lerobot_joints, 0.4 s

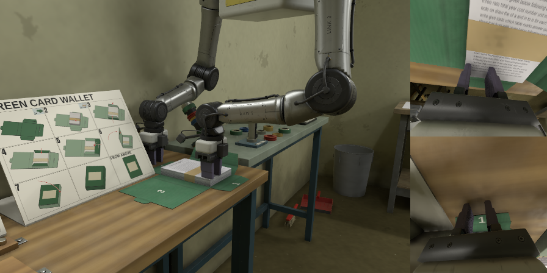R joints -8 20 -26 93 14 -77 89, 298 -221 20, 0 0 -100, -89 -46 0, 26. L joints 4 17 -65 95 11 -81 -2, 227 36 38, 0 0 -100, -91 -40 0, 30. Torso joints 637. Base. Camera 737 812 363, -52 -82 -23, -85 53 1
{"right_j1.pos": -8.3, "right_j2.pos": 20.1, "right_j3.pos": -26.1, "right_j4.pos": 92.9, "right_j5.pos": 14.1, "right_j6.pos": -76.7, "right_j7.pos": 89.0, "right_grip.pos": 28, "left_j1.pos": 4.4, "left_j2.pos": 17.1, "left_j3.pos": -64.9, "left_j4.pos": 94.8, "left_j5.pos": 11.4, "left_j6.pos": -81.2, "left_j7.pos": -2.3, "left_grip.pos": 32, "t1.pos": 636.9, "forward.pos": 0.0, "left.pos": 0.0, "turn_left.pos": 0.0}

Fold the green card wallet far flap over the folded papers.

{"right_j1.pos": -8.2, "right_j2.pos": 19.5, "right_j3.pos": -26.3, "right_j4.pos": 91.2, "right_j5.pos": 13.7, "right_j6.pos": -75.3, "right_j7.pos": 88.8, "right_grip.pos": 28, "left_j1.pos": 4.4, "left_j2.pos": 16.9, "left_j3.pos": -65.0, "left_j4.pos": 93.7, "left_j5.pos": 11.3, "left_j6.pos": -80.3, "left_j7.pos": -2.4, "left_grip.pos": 32, "t1.pos": 636.2, "forward.pos": 0.1, "left.pos": -0.2, "turn_left.pos": 0.0}
